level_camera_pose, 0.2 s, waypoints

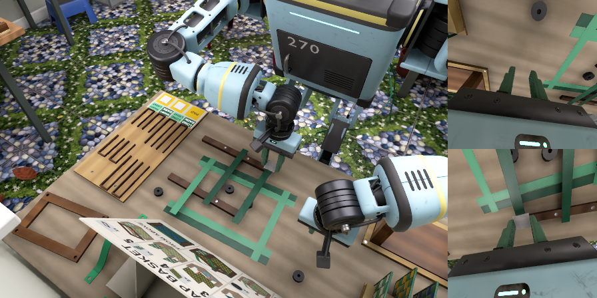R 131 702 519, -3 100 -7, -85 1 52, 31. L 223 688 310, 12 97 19, -84 0 54, 30. Base. Camera 758, 0 78 63, 100 0 0
R533675380497600493415501552031 L556672327512597519416500554030 B500500500

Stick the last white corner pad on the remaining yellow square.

R528677387497600494415500553029
